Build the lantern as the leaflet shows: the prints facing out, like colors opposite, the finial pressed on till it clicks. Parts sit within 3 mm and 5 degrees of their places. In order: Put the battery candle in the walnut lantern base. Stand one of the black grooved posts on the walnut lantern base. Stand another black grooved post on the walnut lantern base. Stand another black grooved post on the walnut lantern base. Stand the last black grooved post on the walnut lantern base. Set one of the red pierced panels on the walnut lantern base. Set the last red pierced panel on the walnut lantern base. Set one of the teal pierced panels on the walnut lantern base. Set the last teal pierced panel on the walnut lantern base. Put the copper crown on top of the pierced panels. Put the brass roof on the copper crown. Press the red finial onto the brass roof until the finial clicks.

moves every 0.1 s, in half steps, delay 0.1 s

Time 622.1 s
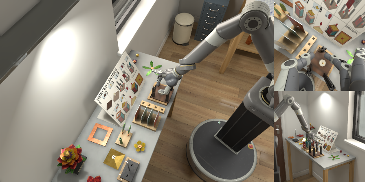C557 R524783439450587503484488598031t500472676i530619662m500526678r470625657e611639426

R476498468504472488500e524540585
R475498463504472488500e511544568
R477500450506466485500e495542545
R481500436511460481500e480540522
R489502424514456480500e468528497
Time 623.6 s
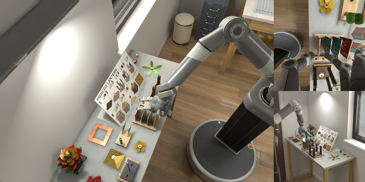C557 R521787394490599504408489538031t500472676i530619662m500526678r470625657e596656428

R500506500
hold
hold
hold
R496504495t500505500m500495500
R494510491500502500500
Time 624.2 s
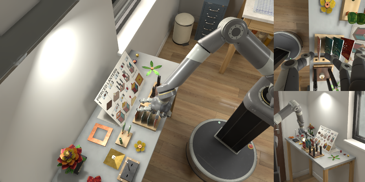C557 R521788394490599504408489538031t500472676i530619662m500526678r470625657e595657427

R496522495t500505500m500495500e489518502
R500530497t500505500m500494500
R500526500t500505500m500495500
R500516497t500505500m500494500
R501508498t500505500m500494500
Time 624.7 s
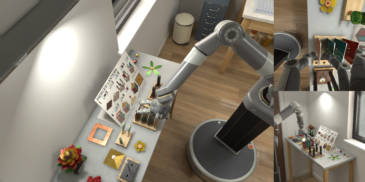C557 R520794393490599504409489539017t500478676i530619662m500518678r470625657e592661427

Rt500505500m500494500
Rt500505500m500494500
Rt500505500m500494500
Rt500505500m500495500
Rt500505500
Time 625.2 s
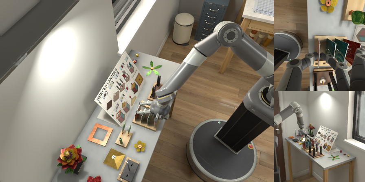C557 R520795393490599504409489539002t500485676i530619662m500510678r470625657e592661427

Rt500505498i500505495m500491496
Rt500516492i500502498m500473485r500497503
Rt500526485i500499501m500459472r500493506
Rt500529482i500495504m500456468r500492506
Ri500494504m500456469r500492506
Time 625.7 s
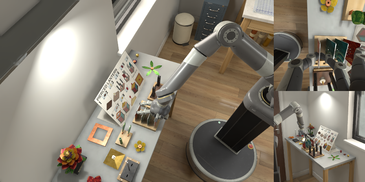C557 R520795393490599504409489539000t500489675i530617664m500508678r470621661e592661427

Rt500528484i500494505r500492506
R500498500i500494504r500492505
R500488500i500492505r500492505
R502476501r500492505
R506456509i500495503r500492505
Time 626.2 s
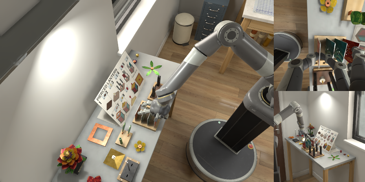C557 R520793393490599504409489539000t500489675i530607671m500508678r470608669e592661427

R510438521i500496502r500492505
R514420532i500496502r500492504e547454520
R517410541e558452526
R522410552i500497501r500496502
R526418560500500497500i500497501r500496501
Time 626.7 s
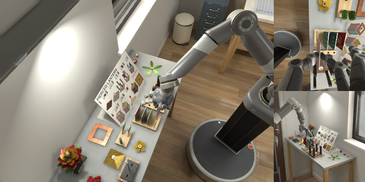C557 R524773401489599504409489539000t500489675i530601674m500508678r470597675e603649431

R532434573
R534450585i500496502e561470531
R540466594e558480536
R540478596500500497500e553478522
R541490595e543474498
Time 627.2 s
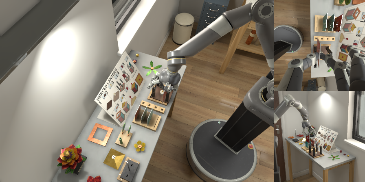C557 R533758423490599504408490539000t500489675i530596676m500508677r470594676e621639438

R541498592e532474486
R538508578e521480483
R534516560e510486485
R524518536e500494490
R513518516e495498494
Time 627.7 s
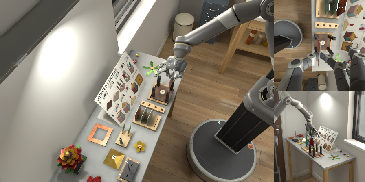C557 R544760444491600504408490539000t500489675i530595677m500508677r470594676e629633436

Re493500495
hold
R500500500
R500500500
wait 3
R502500501501500506500e502492490
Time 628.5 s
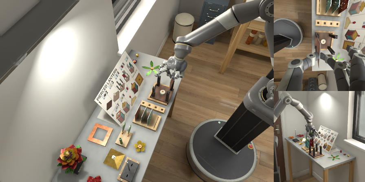C557 R545762445491600504408490539000t500489675i530595677m500508677r470594676e629633435

R502504501503500507500e503490485
R503508500e499498492
R501512498e495502497
R500512500e494502498
R502510501e494502498
